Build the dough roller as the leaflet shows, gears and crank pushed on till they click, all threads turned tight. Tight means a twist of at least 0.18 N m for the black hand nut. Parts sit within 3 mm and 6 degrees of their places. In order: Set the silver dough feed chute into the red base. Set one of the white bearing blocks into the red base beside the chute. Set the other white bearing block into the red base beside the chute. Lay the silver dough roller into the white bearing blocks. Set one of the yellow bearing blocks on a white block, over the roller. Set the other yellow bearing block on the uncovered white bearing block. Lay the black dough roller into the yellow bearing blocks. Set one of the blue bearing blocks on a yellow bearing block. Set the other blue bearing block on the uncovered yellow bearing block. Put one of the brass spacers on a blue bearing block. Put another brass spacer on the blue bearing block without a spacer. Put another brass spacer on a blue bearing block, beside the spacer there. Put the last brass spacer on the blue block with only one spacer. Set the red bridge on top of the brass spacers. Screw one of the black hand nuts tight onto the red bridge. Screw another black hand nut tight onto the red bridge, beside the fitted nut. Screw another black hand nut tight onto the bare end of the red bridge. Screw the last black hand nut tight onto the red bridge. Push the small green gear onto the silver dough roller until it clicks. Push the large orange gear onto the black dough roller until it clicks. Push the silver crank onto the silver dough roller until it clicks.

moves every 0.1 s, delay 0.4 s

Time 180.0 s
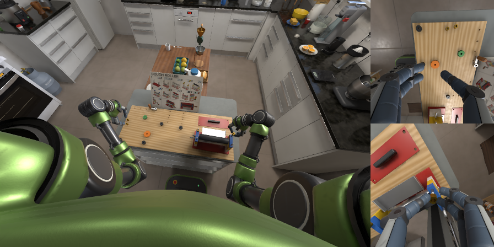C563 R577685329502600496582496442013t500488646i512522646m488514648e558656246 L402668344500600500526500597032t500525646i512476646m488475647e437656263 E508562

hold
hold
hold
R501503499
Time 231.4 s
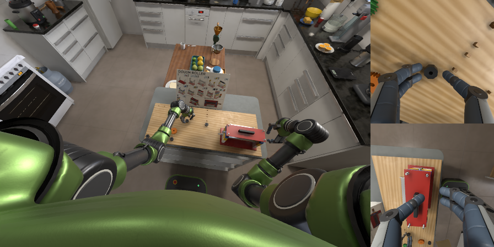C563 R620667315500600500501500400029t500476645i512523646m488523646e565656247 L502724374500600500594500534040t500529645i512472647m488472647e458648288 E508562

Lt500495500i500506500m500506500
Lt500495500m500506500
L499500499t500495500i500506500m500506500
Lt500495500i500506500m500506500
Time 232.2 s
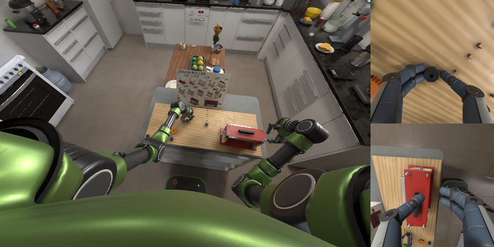C563 R620667315500600500501500400029t500476645i512523646m488523646e565656247 L502726374500600500594500534026t500523645i512479647m488479647e458648289 E508562

L500498499t500490497i500504498m500508498
L501488498t500488496i500505497m500508497
L504477495
L516469486500502500500i500507497m500509497
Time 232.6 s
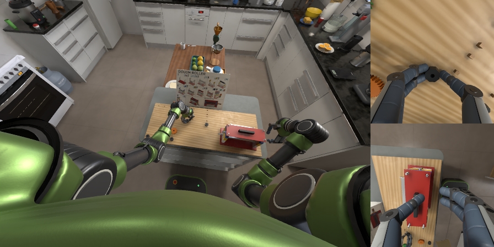C563 R620667315500600500501500400029t500476645i512523646m488523646e565656247 L502726374500600500594500534022t500523646i512484647m488481647e458648289 E508562

L530467476500503500500
L542467468500504500500
L547467465500504500500t500490497
L548466464500504500500
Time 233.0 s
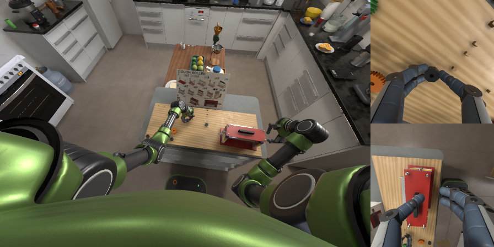C563 R620667315500600500501500400029t500476645i512523646m488523646e565655246 L503722373500600500594500535020t500520645i512484647m488482647e458648288 E508562

L548466464499503499500
L547465465499503499500i500508497m500510497
L547466464499503499500t500489496m500511497
L547466464500503500500
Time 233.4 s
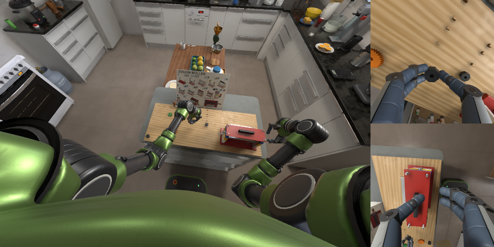C563 R620667315500600500501500400029t500476645i512523646m488523646e565656247 L517710364500600501595500530020t500520645i512484646m488482647e460650282 E508562

L548467463500503500500
L548467464500503500500i500509497
L548468463500503499500
L548470463500504499500
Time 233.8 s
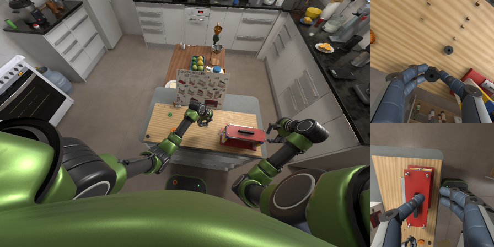C563 R619667315500600500501500400029t500476645i512523646m488523646e565655247 L533699352500600500596500527019t500520645i512484646m488482647e464651278 E508562

L549472463500504499500
L549475463500504500500
L546481465499504500500
L534493473499504500500
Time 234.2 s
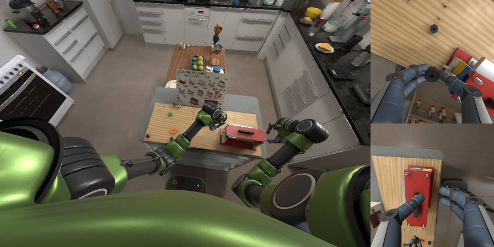C563 R619667315500600500501500400029t500476645i512523646m488523646e565655247 L550688339500600500597500523019t500519645i512484646m488482647e470649277 E508562

L521505482
L508508492
hold
L499501499
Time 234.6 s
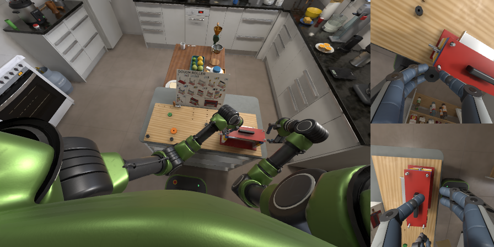C563 R619667315500600500501500400029t500476645i512523646m488523646e565656247 L567680327500600500598500518019t500519645i512484646m488482647e479646276 E508562

hold
hold
L499499499
hold
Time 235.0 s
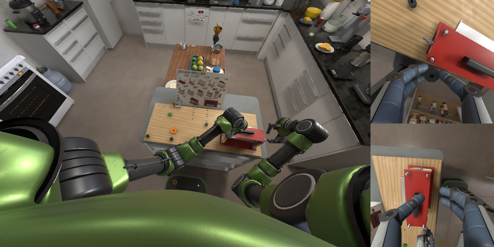C563 R619667315500600500501500400029t500476645i512523646m488523646e565656247 L571682325500600500599500517019t500519645i512484646m488482647e482645276 E508562

hold
hold
hold
hold
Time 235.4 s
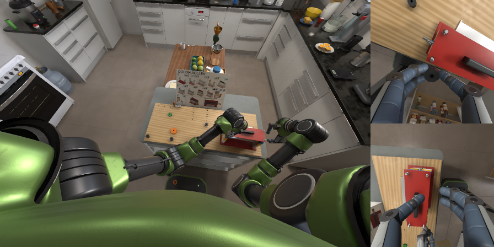C563 R619667315500600500501500400029t500476645i512523646m488523646e565656247 L571682324500600500599500517019t500519645i512484646m488482647e482645276 E508562

hold
L498499499
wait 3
L497500507499500501500
L496500514498500502500
L496501516498500503500
L497503511498500502500
L498504505
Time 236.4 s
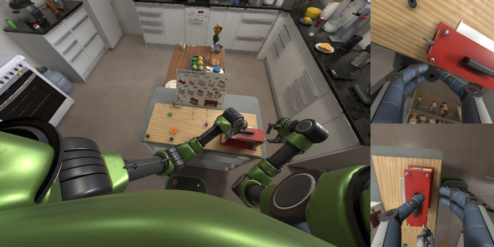C563 R619667315500600500501500400029t500476645i512523646m488523646e565656247 L570682324500600500599500517019t500519645i512484646m488482647e482645275 E508562

L498505501
L498506499
L498507499
L498506499
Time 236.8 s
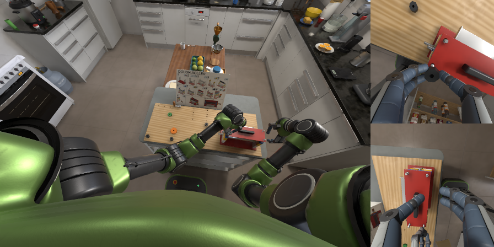C563 R619667315500600500501500400029t500476645i512523646m488523646e565656247 L570683329497600497599503517019t500519645i512484646m488482647e484643279 E508562

Lt500488496m500512496
hold
hold
Li500510497
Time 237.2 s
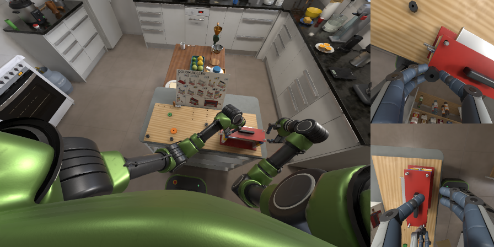C563 R619667315500600500501500400029t500476645i512523646m488523646e565656247 L569685330497600497599503517019t500519645i512484646m488482647e484643279 E508562

hold
L499502499
L499505499500504500500
L499505499499522500500
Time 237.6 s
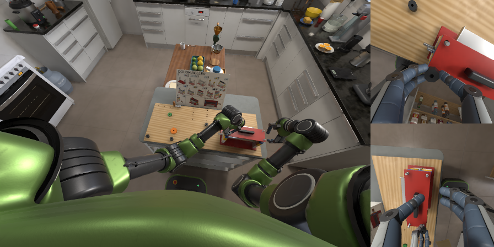C563 R619667315500600500501500400029t500476645i512523646m488523646e565656247 L569686330497600497599503517019t500519645i512484646m488482647e484643279 E508562

L499503499499542499500
L499500500498557498500
L498499500498563498500
L498499500498565498500
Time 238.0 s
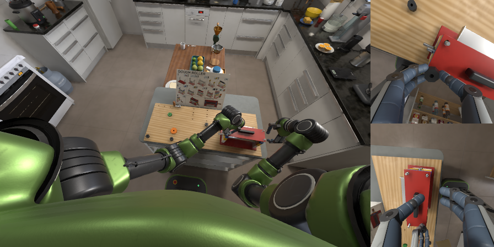C563 R619667315500600500501500400029t500476645i512523646m488523646e565656247 L569687330497600497599504514019t500519645i512484647m488482647e484643279 E508562

L498499500498566497500
L498499500497566497500
L498499500497562498500
L498499499497544499500i500507497
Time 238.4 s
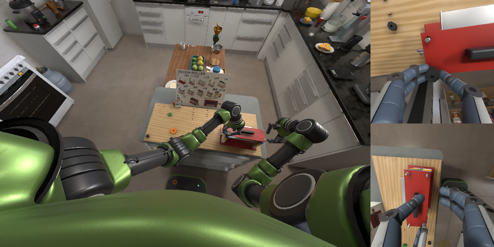C563 R619667315500600500501500400029t500476645i512523646m488523646e565656247 L569688330496600497588502453019t500520645i512485646m488483647e487639285 E508562

hold
L498499499499508500500
hold
hold
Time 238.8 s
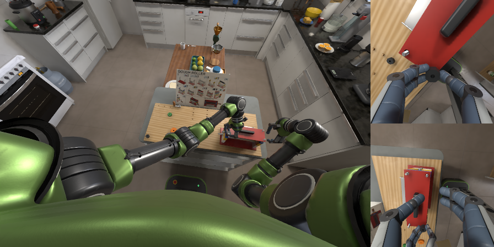C563 R619667315500600500501500400029t500476645i512523646m488523646e565656247 L569688330497600498532499405019t500521645i512486646m488484647e496629293 E508562

L498499499502500498500t500489496i500505498m500507497
L498498498504500497500t500496499i500502499m500503499
Lt500501500i500499500m500499500
L498498498502497498500t500502500i500498500m500498500
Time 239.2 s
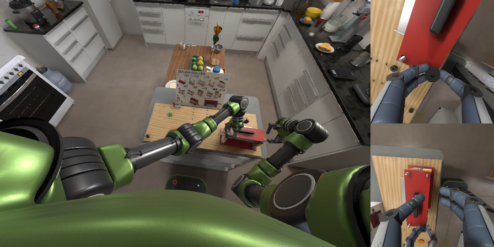C563 R619667315500600500501500400029t500476645i512523646m488523646e565656247 L569688329497600497520497402019t500521645i512485646m488484647e499625295 E508562

L498499499501484499500t500503500i500497500m500497500
L499499499500469499500t500504500i500496500m500496500
L499499499500458500500t500506500i500491500m500493500
L499499499500453500500t500503500
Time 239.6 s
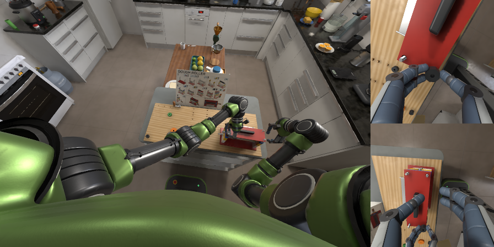C563 R619667315500600500501500400029t500476645i512523646m488523646e565656247 L569688329500600500520500402022t500522646i512484646m488482647e498627293 E508562

L499499499500452499500
L498499501500455499500
L494499511500468499500
L490499520
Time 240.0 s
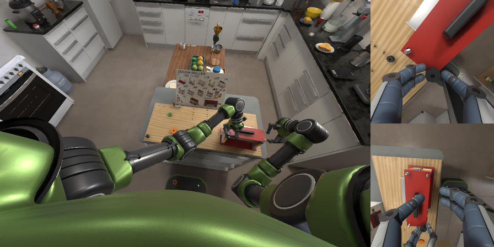C563 R619667315500600500501500400029t500476645i512523646m488523646e565656247 L569688329500600500552500415033t500527646i512478646m488477647e493632290 E508562

L492500514
L496500500
L495500487t500496499
L491499481t500495499
